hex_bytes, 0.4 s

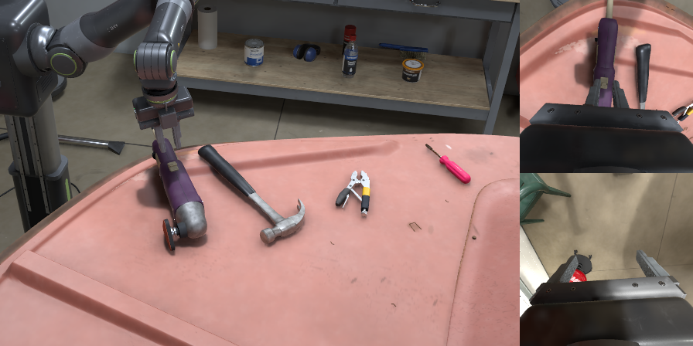R -981 1189 1133, 0 100 0, 99 0 -15, 110. L -157 900 1265, 8 99 12, 93 -11 34, 21. Camera 2316, 2 61 79, 100 -3 0

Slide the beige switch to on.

7F27EB80A80080080100082F7DA82F824827820FFF
